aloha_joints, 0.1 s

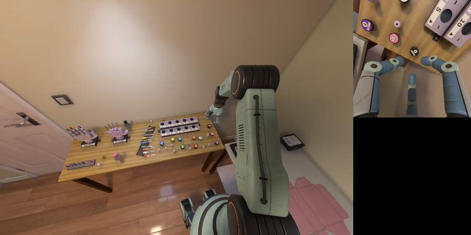R joints 24 47 85 5 40 -22, 499 -237 801, 0 0 -100, 100 -10 0, 42, tips 0 -29 147, 25 14 146, -25 14 147. Torso joints 262. Base. Camera 46 187 1506, 61 -19 -77, -30 -95 0
[0.419, 0.818, 1.484, 0.086, 0.707, -0.381, 0.30, 0.000, -0.029, 0.147, 0.025, 0.014, 0.146, -0.025, 0.014, 0.147, 0.262, 0.000, 0.000, 0.000]

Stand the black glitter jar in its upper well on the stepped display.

[0.409, 0.865, 1.471, 0.088, 0.670, -0.376, 0.30, 0.000, -0.029, 0.147, 0.025, 0.015, 0.147, -0.025, 0.015, 0.147, 0.262, 0.000, 0.000, 0.000]
